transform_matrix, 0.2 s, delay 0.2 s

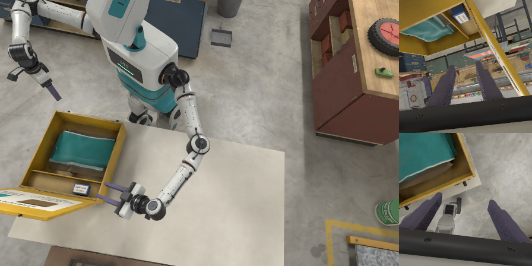R 420 -243 287, 0 0 -100, -6 -100 0, 96. L 598 296 305, 26 -88 -40, 97 23 11, 42. Base. Camera 586 634 1330, -39 -17 -90, -60 79 11
right matrix: 0.998 -0.056 0.000 0.420 -0.056 -0.998 0.002 -0.243 0.000 -0.002 -1.000 0.287; gripper: 0.096
left matrix: -0.001 0.967 0.255 0.598 0.416 0.232 -0.879 0.296 -0.909 0.106 -0.403 0.305; gripper: 0.042
base: 0.000 0.000 0.000

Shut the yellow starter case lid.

right matrix: 0.993 0.118 0.002 0.404 0.118 -0.993 0.004 -0.250 0.002 -0.003 -1.000 0.303
left matrix: -0.109 0.930 0.351 0.618 0.225 0.367 -0.903 0.308 -0.968 -0.019 -0.249 0.326
